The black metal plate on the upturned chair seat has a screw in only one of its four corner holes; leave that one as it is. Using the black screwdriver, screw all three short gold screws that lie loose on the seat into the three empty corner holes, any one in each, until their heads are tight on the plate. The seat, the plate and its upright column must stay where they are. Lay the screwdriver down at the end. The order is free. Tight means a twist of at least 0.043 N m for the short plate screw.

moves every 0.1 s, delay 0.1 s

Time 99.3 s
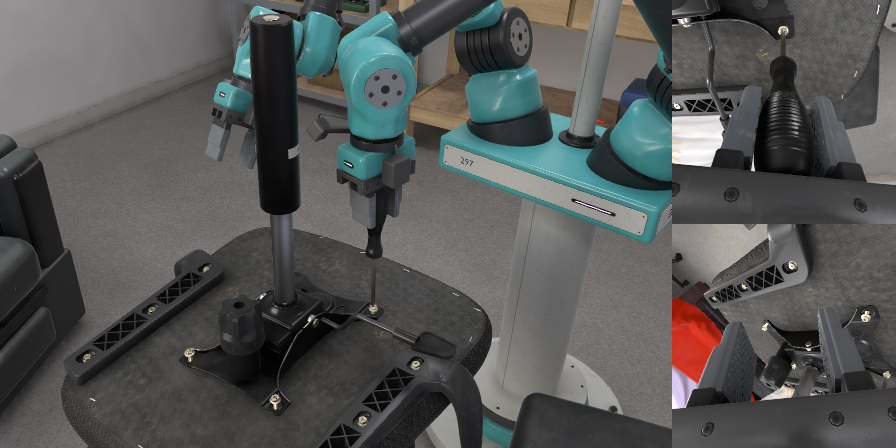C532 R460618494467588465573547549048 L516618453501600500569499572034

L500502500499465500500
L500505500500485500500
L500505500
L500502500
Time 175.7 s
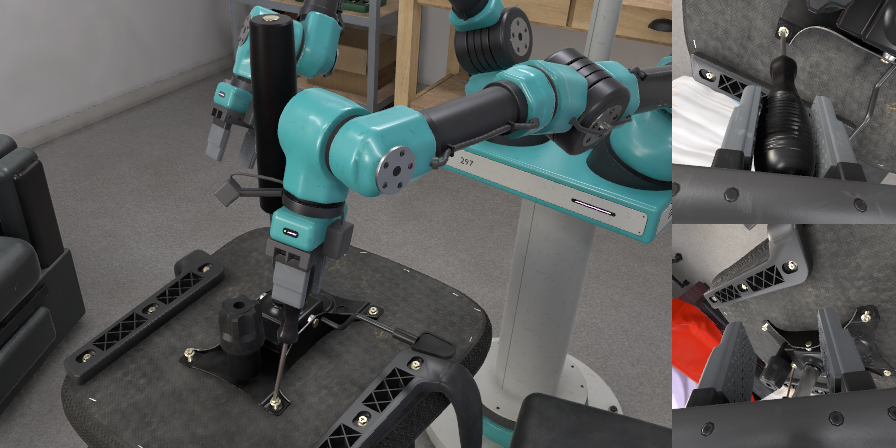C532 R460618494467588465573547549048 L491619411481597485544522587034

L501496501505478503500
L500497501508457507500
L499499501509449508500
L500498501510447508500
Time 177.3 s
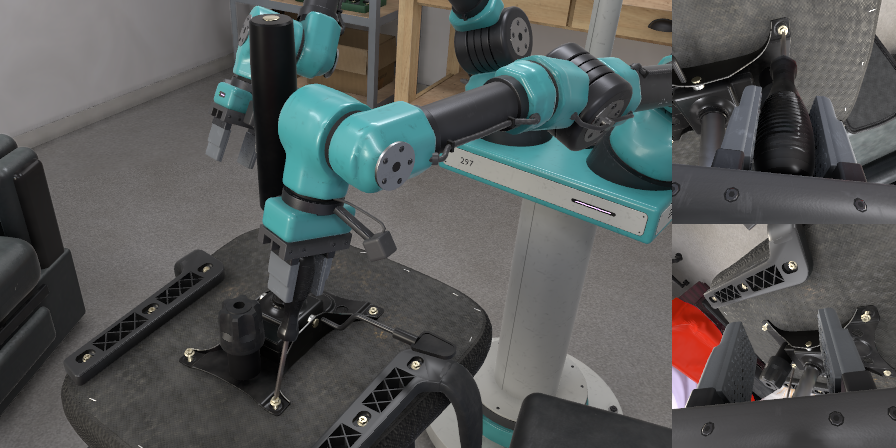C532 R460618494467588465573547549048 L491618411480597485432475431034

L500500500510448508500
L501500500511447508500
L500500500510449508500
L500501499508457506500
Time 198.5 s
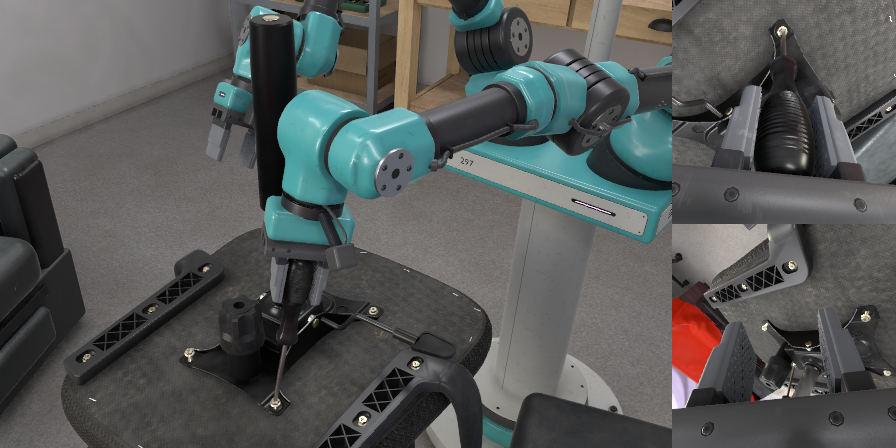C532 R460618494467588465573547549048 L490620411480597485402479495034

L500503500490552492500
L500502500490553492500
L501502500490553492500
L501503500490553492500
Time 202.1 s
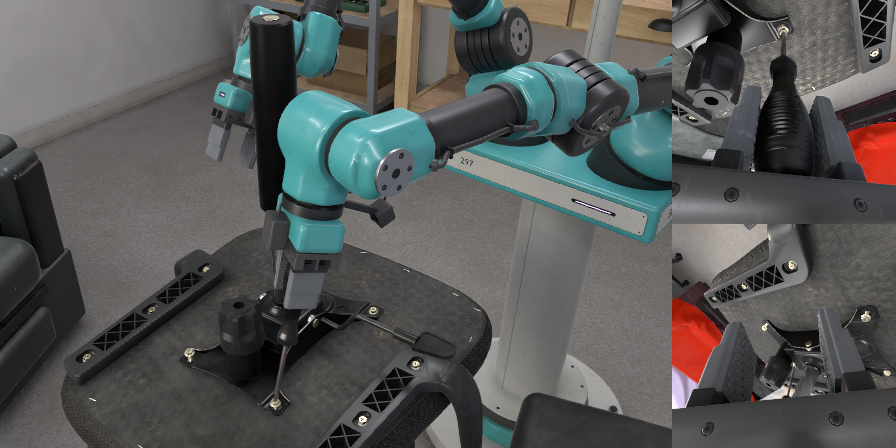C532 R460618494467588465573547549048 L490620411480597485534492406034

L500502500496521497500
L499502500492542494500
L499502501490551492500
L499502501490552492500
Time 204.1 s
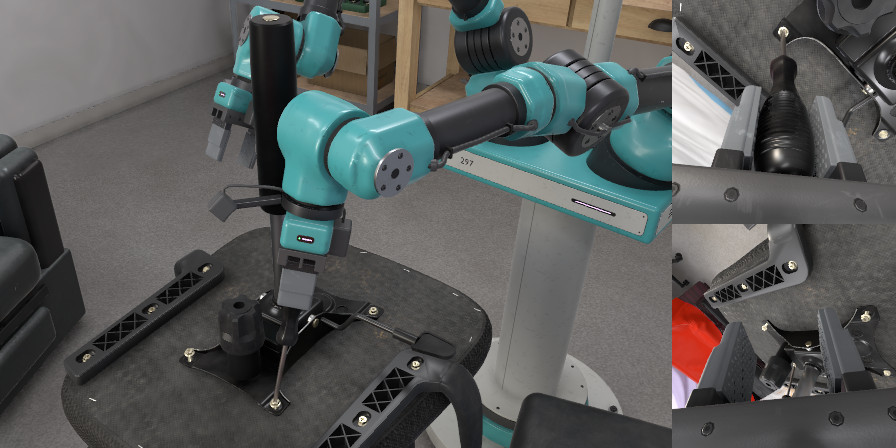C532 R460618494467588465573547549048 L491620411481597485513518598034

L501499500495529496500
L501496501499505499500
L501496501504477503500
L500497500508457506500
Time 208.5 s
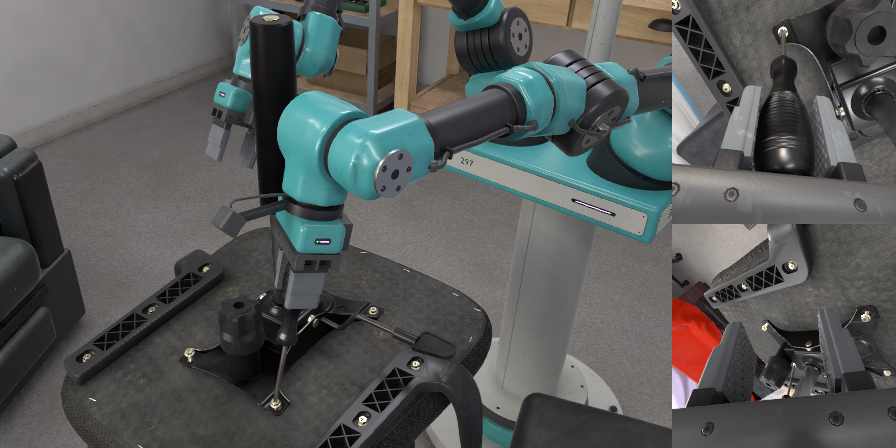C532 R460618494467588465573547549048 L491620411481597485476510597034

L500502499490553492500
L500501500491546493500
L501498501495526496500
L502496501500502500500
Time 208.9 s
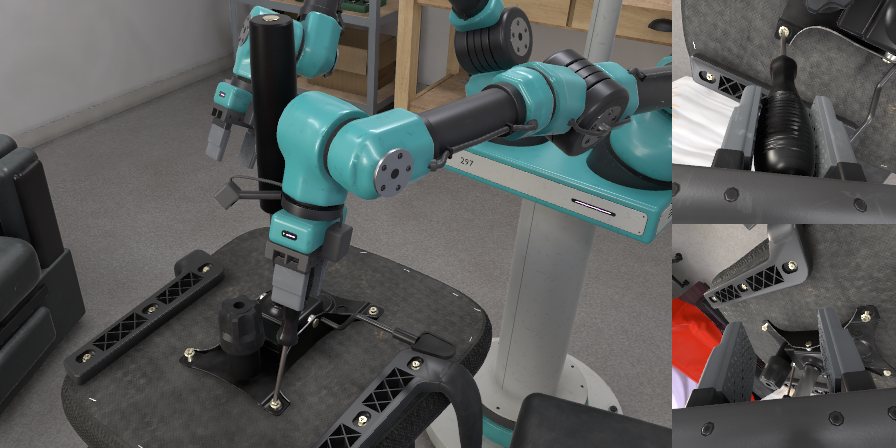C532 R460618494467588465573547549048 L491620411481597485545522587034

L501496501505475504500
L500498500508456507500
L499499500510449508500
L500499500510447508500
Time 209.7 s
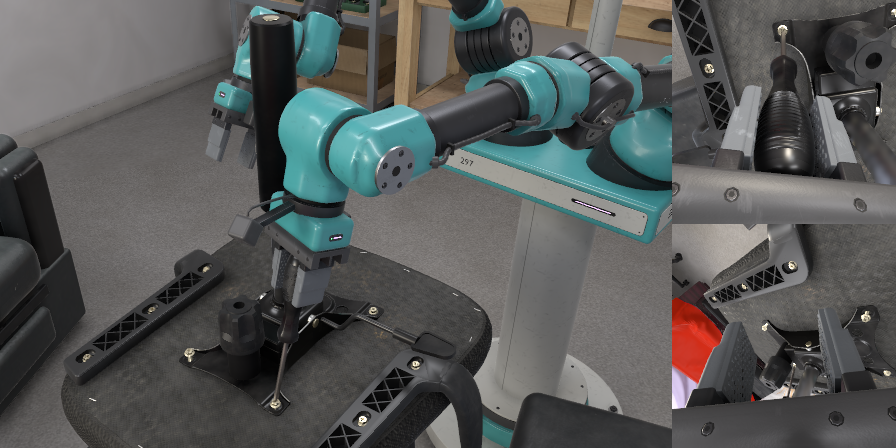C532 R460618494467588465573547549048 L491619412480597486432497573034

L499500500510448507500
L499499500510448508500
L499500500510448508500
L500498499510448508500
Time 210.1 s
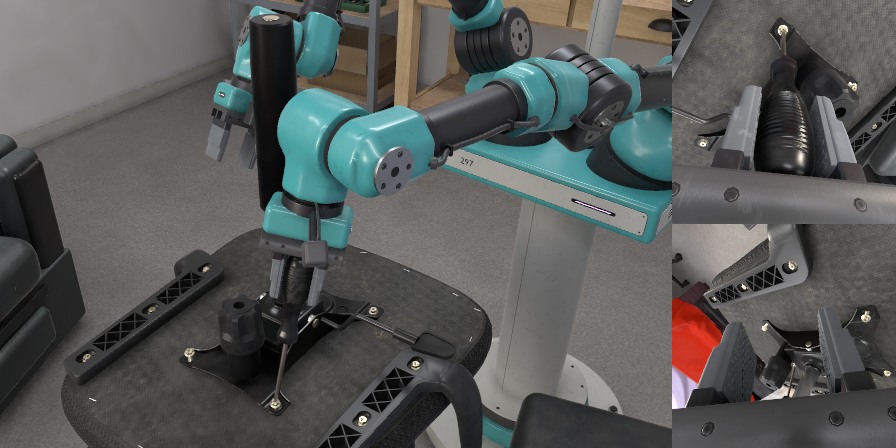C532 R460618494467588465573547549048 L490619412480597485402480503034

L500501500511447508500
L500500499510448508500
L500499499510448507500
L500500500510448507500
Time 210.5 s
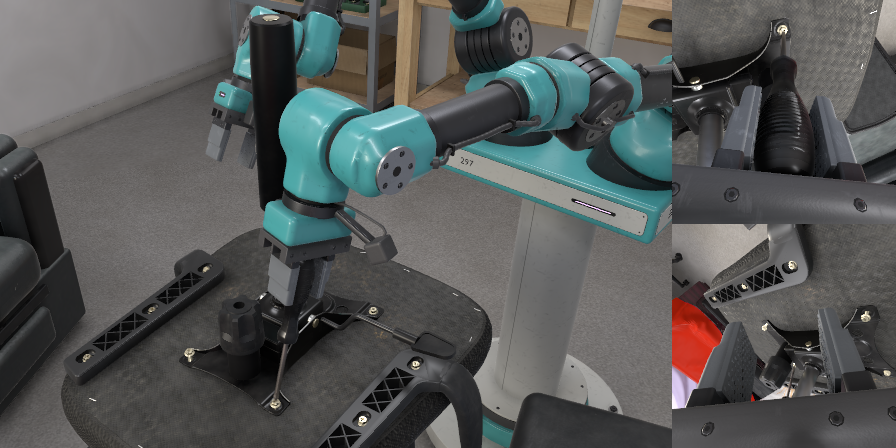C532 R460618494467588465573547549048 L490619411480597485433475430034

L500500500510448508500
L500500500510448508500
L501499499510448508500
L500500499508458506500
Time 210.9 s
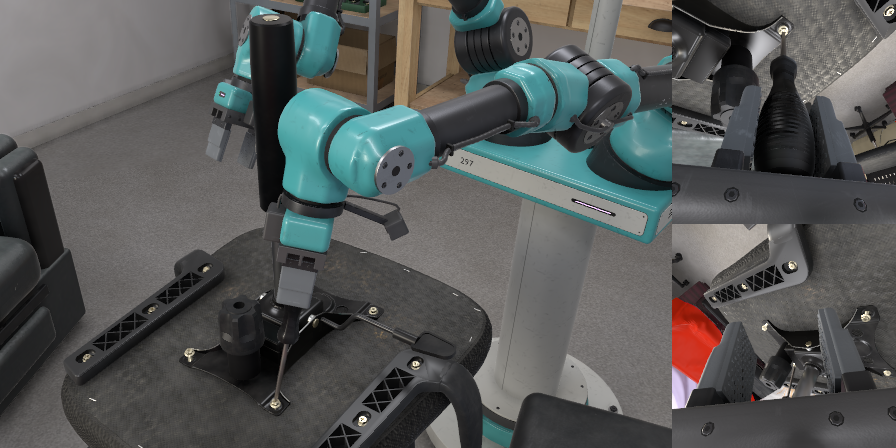C532 R460618494467588465573547549048 L490619411480597485504485401034

L499503499505478503500
L499506500501494501500
hold
L500502500
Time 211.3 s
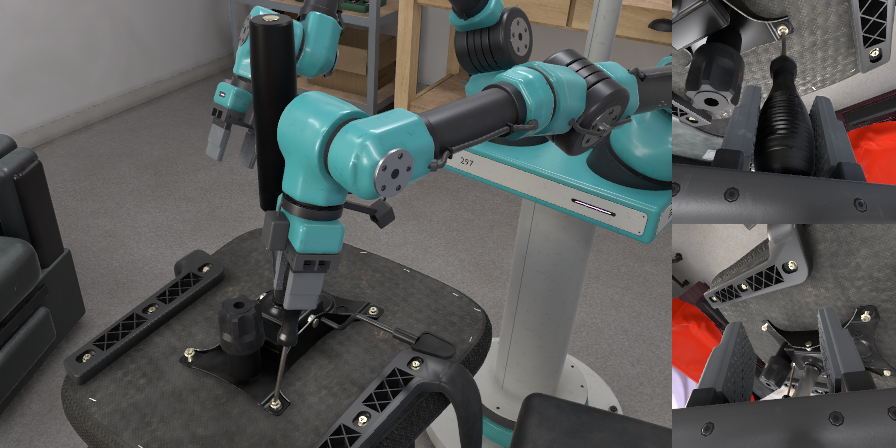C532 R460618494467588465573547549048 L490620411480597484534492406034

hold
hold
L500502500496522497500
L500502500492544493500
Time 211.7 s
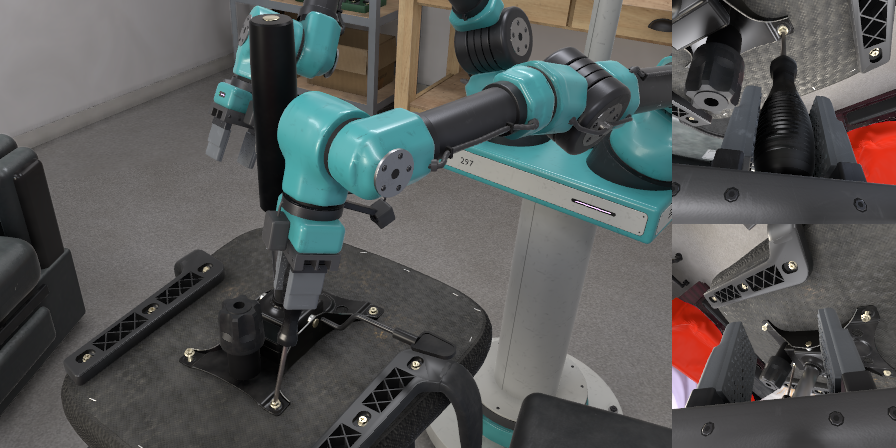C532 R460618494467588465573547549048 L490620411480597484530491405034

L499502500490552492500
L499503501490552492500
L500503501490553492500
L500503501490553492500
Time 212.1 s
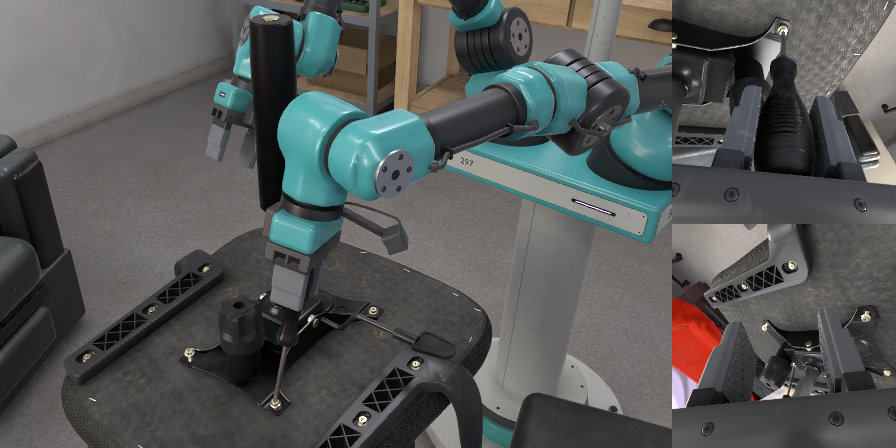C532 R460618494467588465573547549048 L490620411480597485456477413034

L500503500490554492500
L500503500490553492500
L500503501490554492500
L500503501489553492500
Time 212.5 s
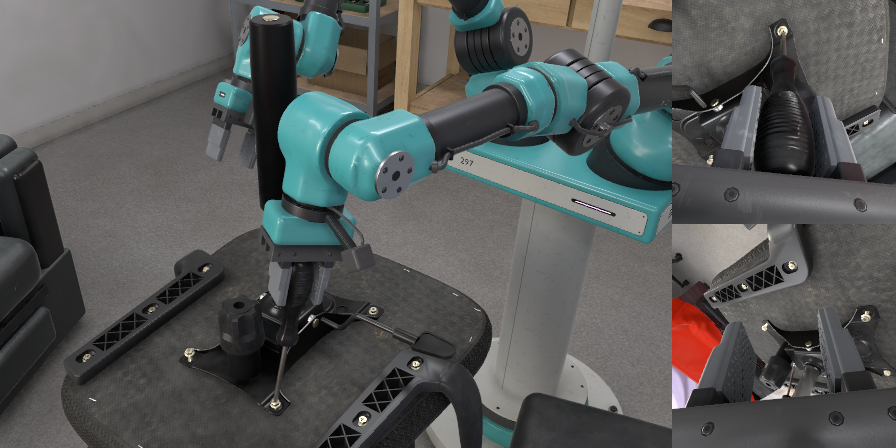C532 R460618494467588465573547549048 L490620411480597486406477474034

L500503501489553492500
L500503500490553492500
L500503499490553492500
L500503500490553492500
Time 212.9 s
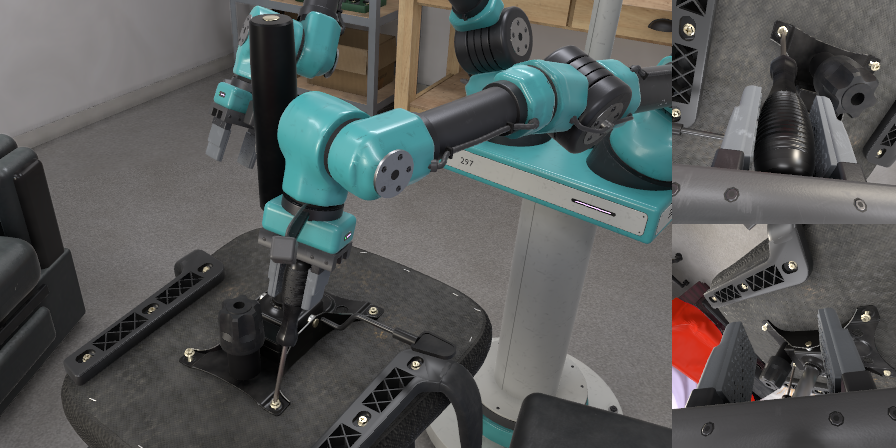C532 R460618494467588465573547549048 L490620412481597485415491551034

L500503500490553492500
L500503500490553492500
L500503499490553492500
L500502499490554492500
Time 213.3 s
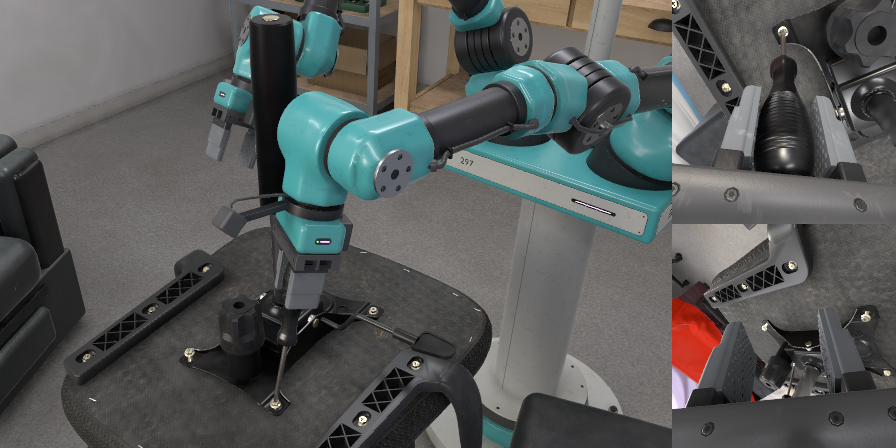C532 R460618494467588465573547549048 L491620412481597485475510596034

L500502499490553492500
L500502499491547493500
L501499500495528496500
L501496501500503500500
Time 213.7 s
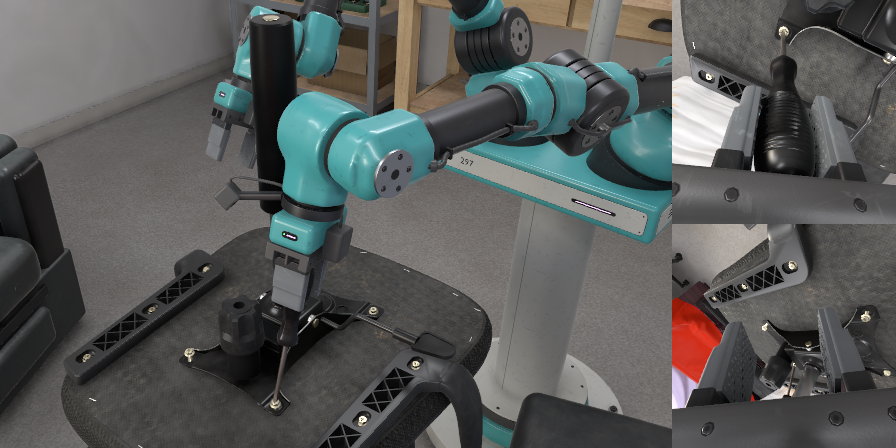C532 R460618494467588465573547549048 L491620411481597485544522587034

L501496501505476504500
L500498501508456506500
L500499501509449507500
L499499501510449508500
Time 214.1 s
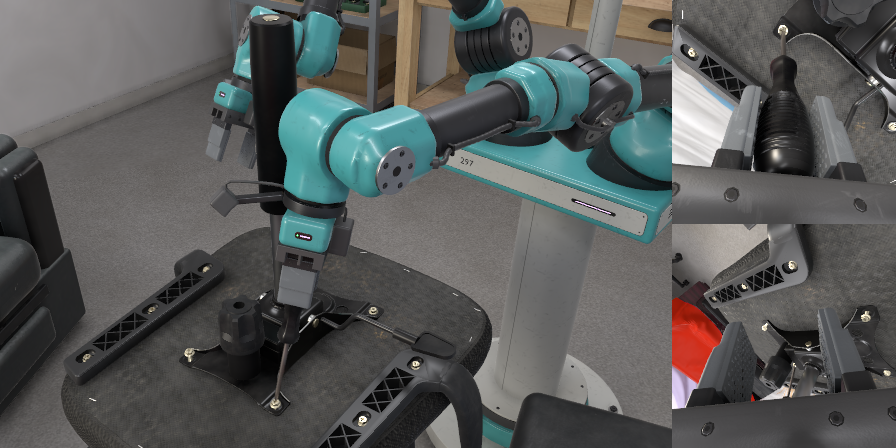C532 R460618494467588465573547549048 L491620412481597485504515599034

L500499500510448508500
L500500500510447508500
L499500500510448508500
L499499500510448508500
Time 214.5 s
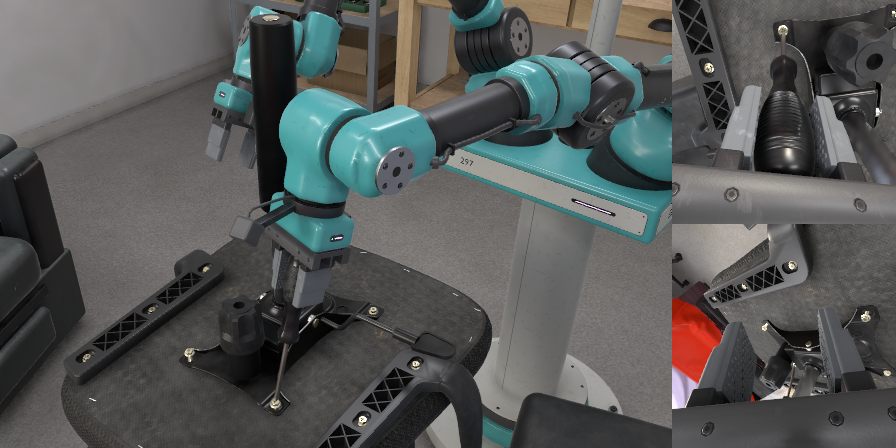C532 R460618494467588465573547549048 L491619412480597485432497573034

L499500500510448507500
L500499500510448507500
L500500500510447508500
L500499499510448508500
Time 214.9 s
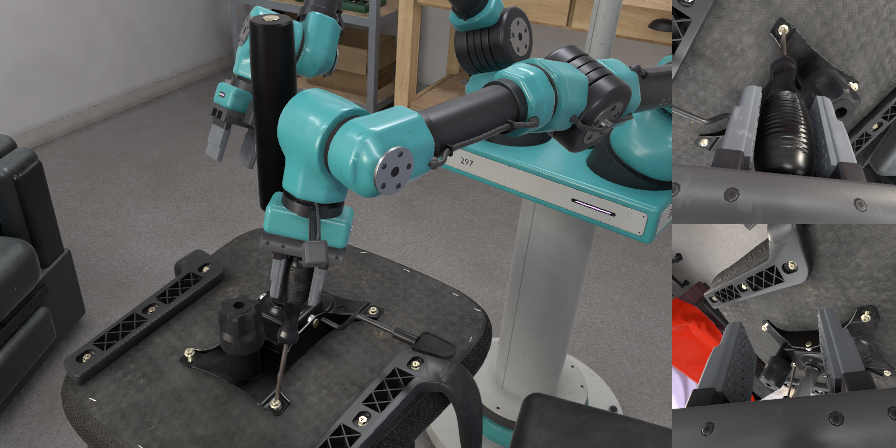C532 R460618494467588465573547549048 L491619412481597485402481503034

L500500499510448508500
L500500500510448508500
L500499500510448508500
L499500500510448508500
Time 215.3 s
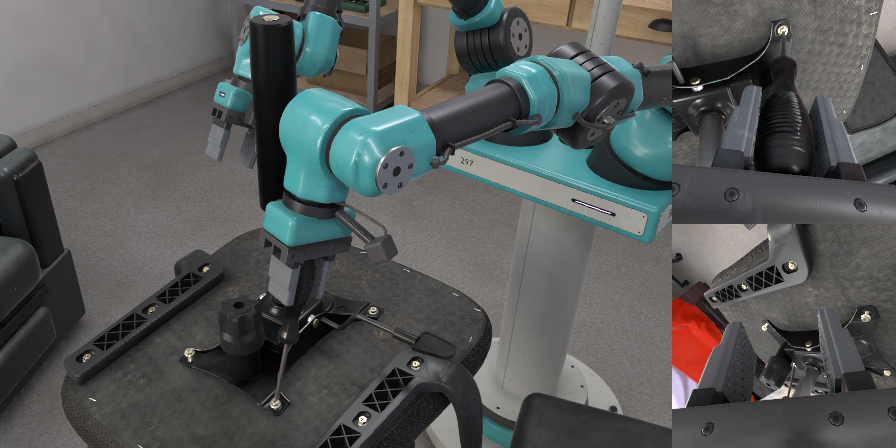C532 R460618494467588465573547549048 L490619411480597485433475430034

L500500499510448508500
L500499499511448508500
L501499499511448507500
L500502500508458506500
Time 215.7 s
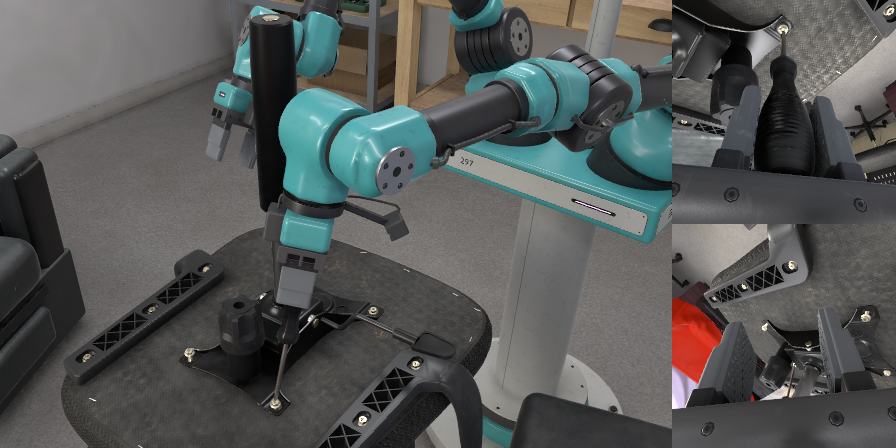C532 R460618494467588465573547549048 L490619411480597485504486401034

L499504500504478503500
L499505499501494501500
hold
hold
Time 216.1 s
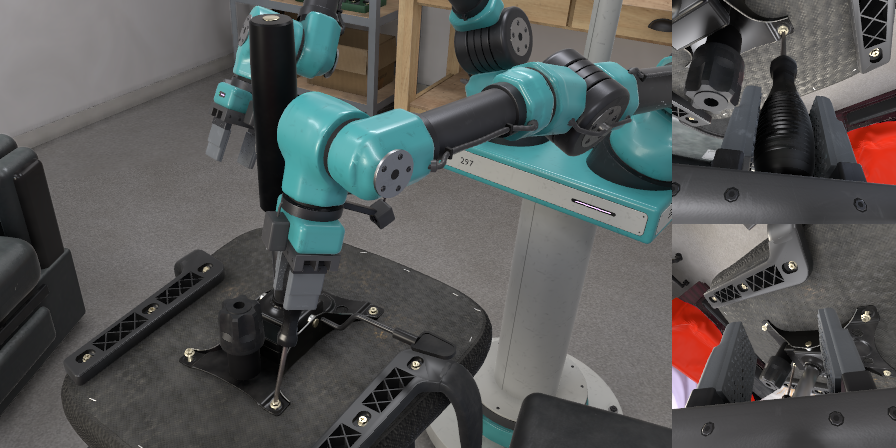C532 R460618494467588465573547549048 L490620411480597484534492406034

hold
L500502500496522496500
L499502501492544493500
L499503501490552492500
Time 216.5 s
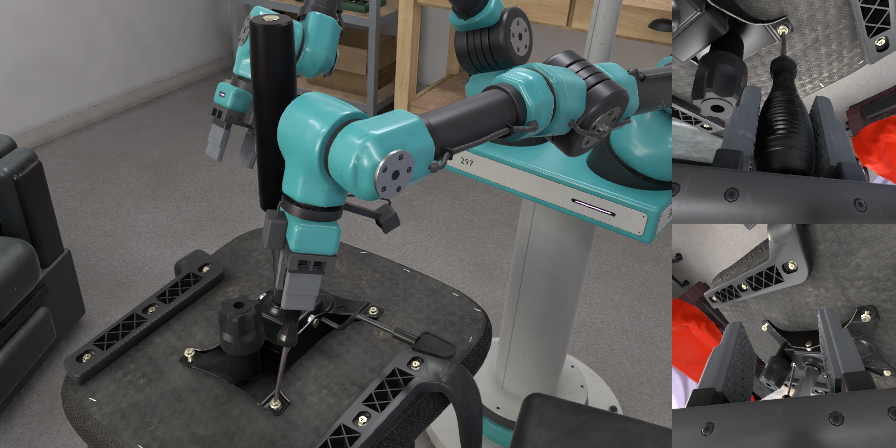C532 R460618494467588465573547549048 L490620411480597485513487402034

L500503501490554492500
L500503500490554492500
L500503501490554492500
L500503501490554492500
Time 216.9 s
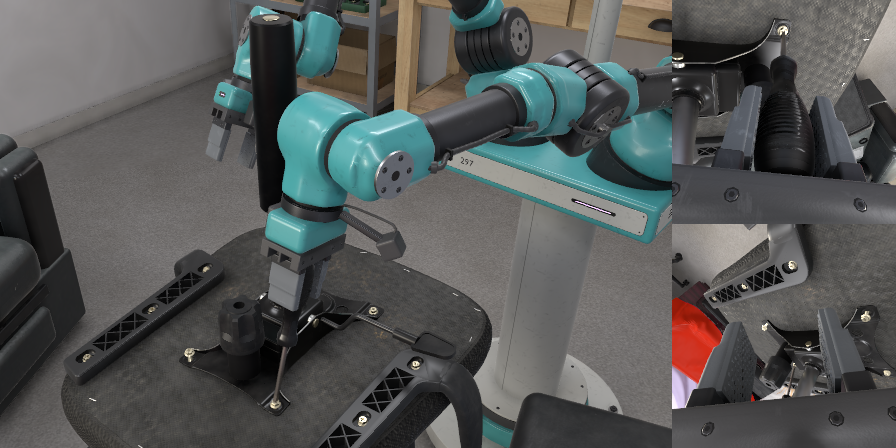C532 R460618494467588465573547549048 L490620411480597485439476424034

L500503501490553492500
L500503500490553492500
L500503500490554492500
L500503500490553492500
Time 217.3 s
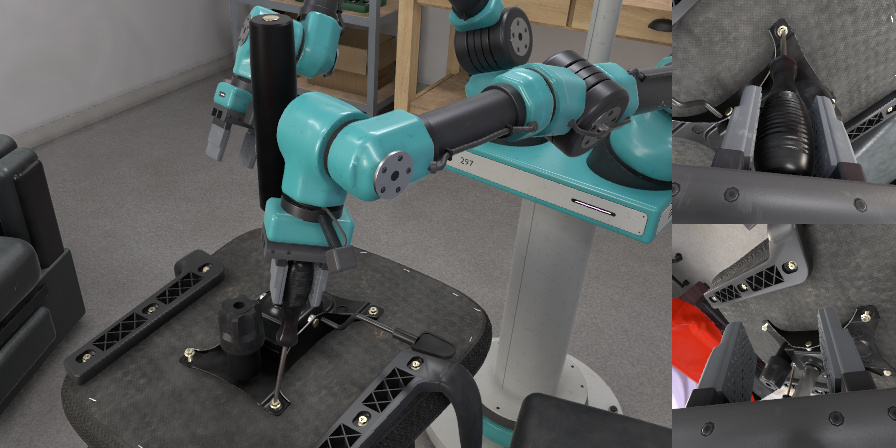C532 R460618494467588465573547549048 L490620411480597486402479494034

L501503500490553492500
L501503500489554492500
L501503500489554492500
L500503500490553492500
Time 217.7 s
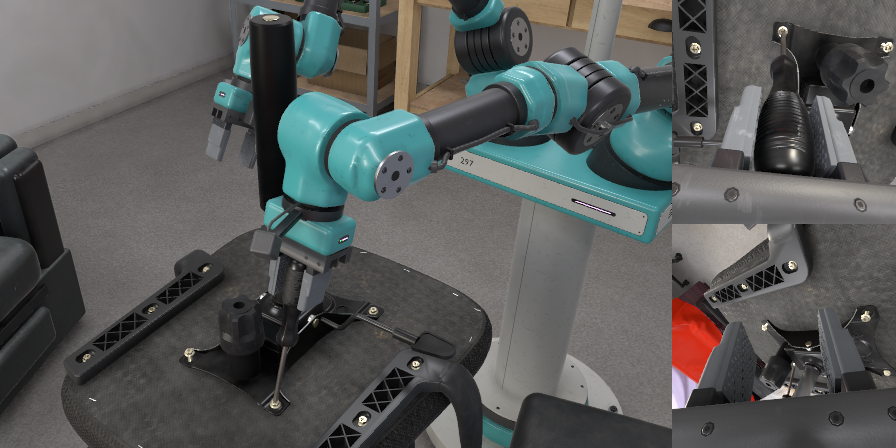C532 R460618494467588465573547549048 L490620412481597485426495567034

L500502499490553492500
L500502499490554492500
L500502499490554492500
L500502500490552492500
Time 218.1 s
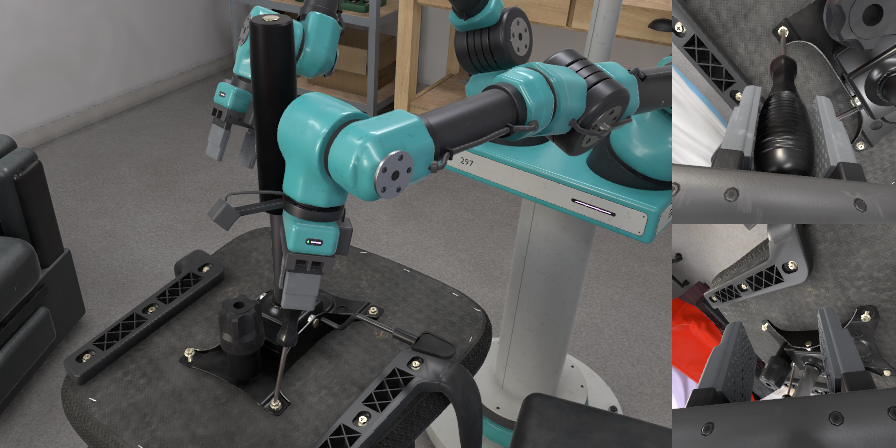C532 R460618494467588465573547549048 L491620411481597485496514599034

L500502500491546493500
L501499500495528496500
L501496501500502500500
L501496501505476504500
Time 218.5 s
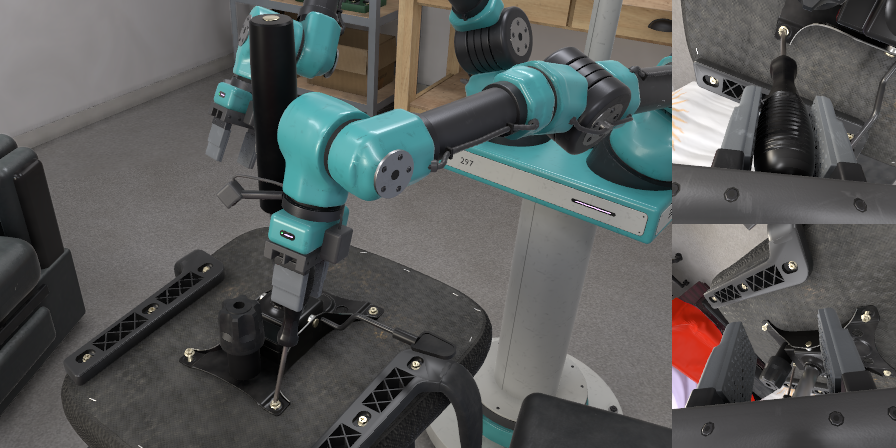C532 R460618494467588465573547549048 L491620411481597485546522586034

L500498501508456507500
L500499500510449507500
L500499500510448508500
L499500500510448508500
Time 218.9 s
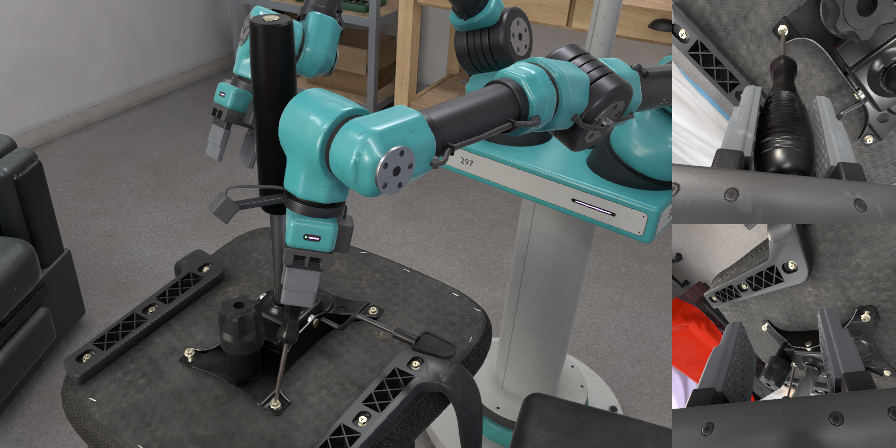C532 R460618494467588465573547549048 L491620412481597486483511598034

L500498500510448508500
L499500501510448507500
L500499500510448507500
L499501500510448508500
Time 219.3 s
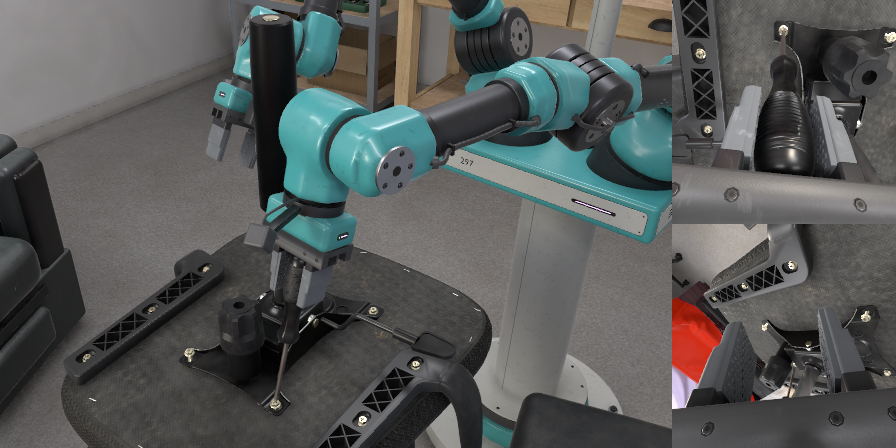C532 R460618494467588465573547549048 L491620412481597486419493558034

L500499500510447508500
L499499500510448508500
L499499500510448508500
L500500500510447508500
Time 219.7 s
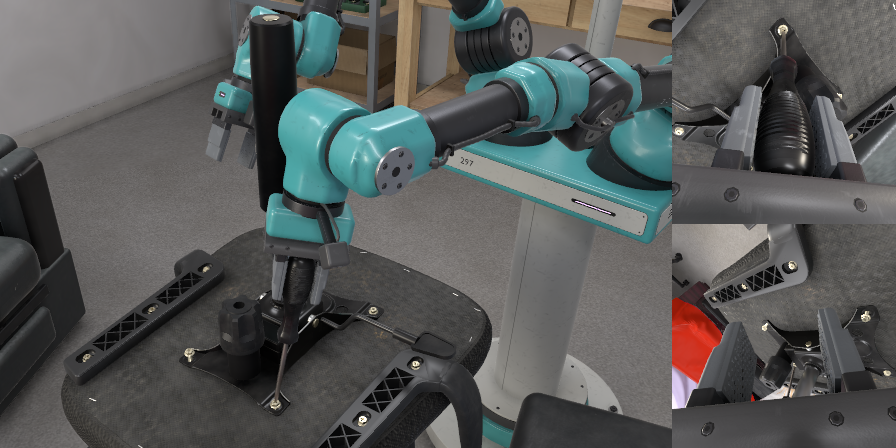C532 R460618494467588465573547549048 L490619412480597485404478483034

L500500500510448507500
L500500499511447508500
L500500499510448508500
L501499499510449508500
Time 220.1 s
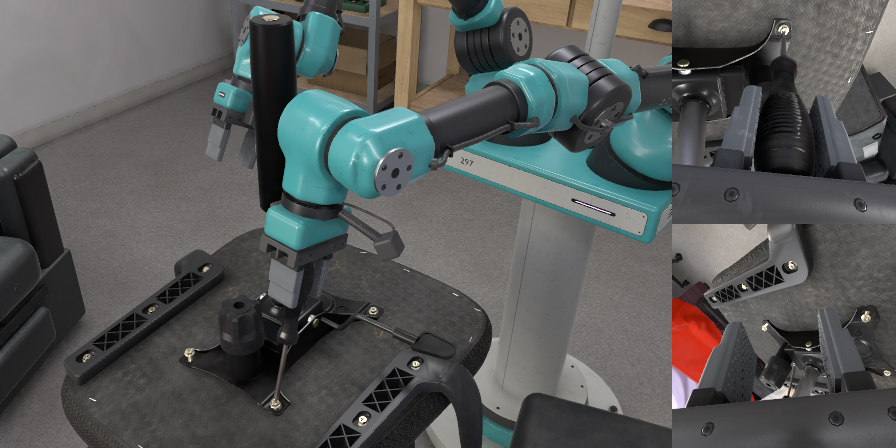C532 R460618494467588465573547549048 L490620411480597485448477418034

L500500500510447508500
L500499499510447507500
L500501500508458506500
L499504500504479503500
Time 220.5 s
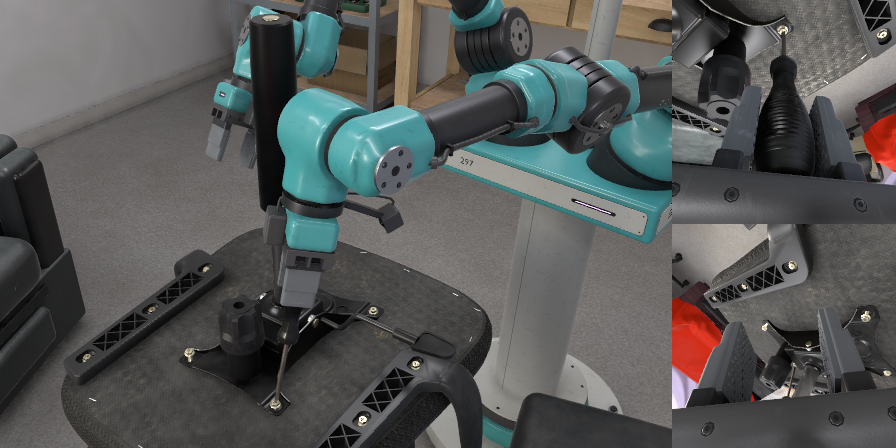C532 R460618494467588465573547549048 L490620411481597484523489403034

L499504499
hold
L501503500501500500500
hold
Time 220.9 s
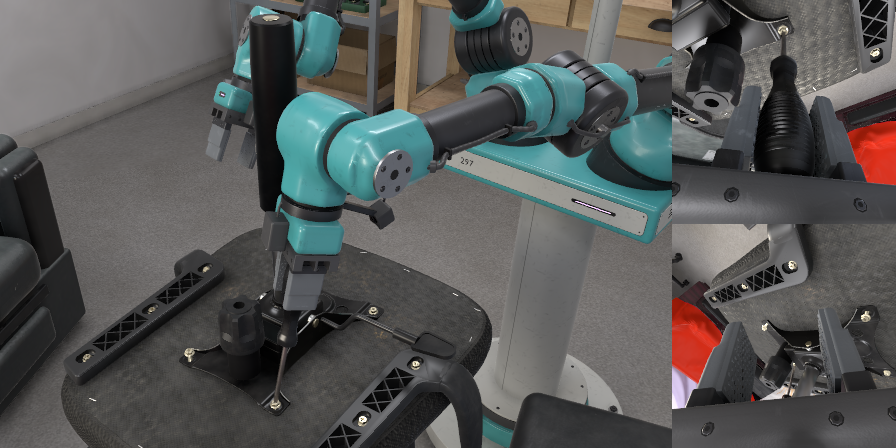C532 R460618494467588465573547549048 L490620411480597484533492406034

hold
L500502501496521497500
L499502501492542494500
L499502501491550492500
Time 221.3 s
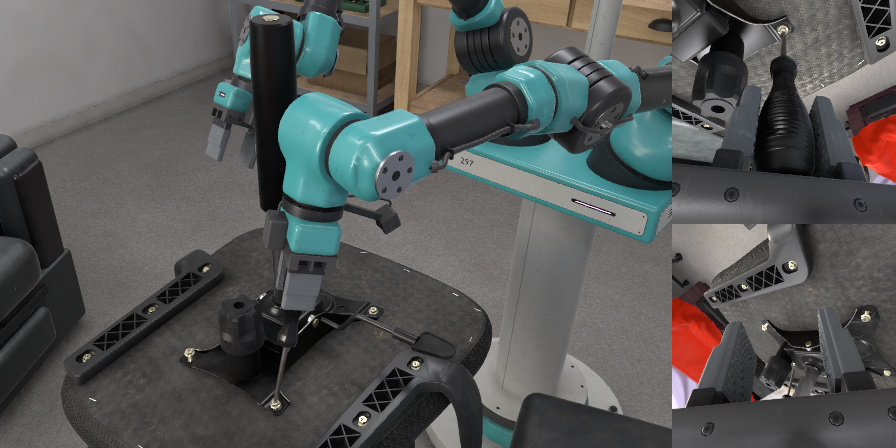C532 R460618494467588465573547549048 L490620411480597485513487402034

L499502501490552492500
L500503501490553492500
L500502500490553492500
L500502500490553492500
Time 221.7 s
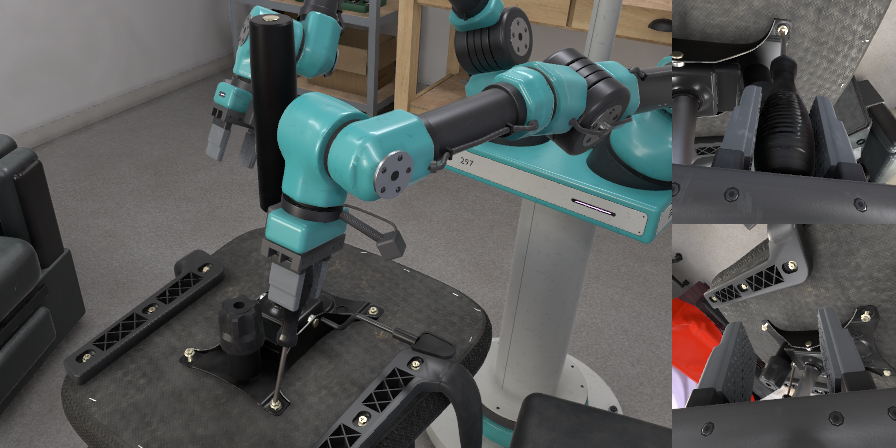C532 R460618494467588465573547549048 L490620411480597485440476424034

L500503500490552492500
L500503500490553492500
L500503500490553492500
L500503500490553492500
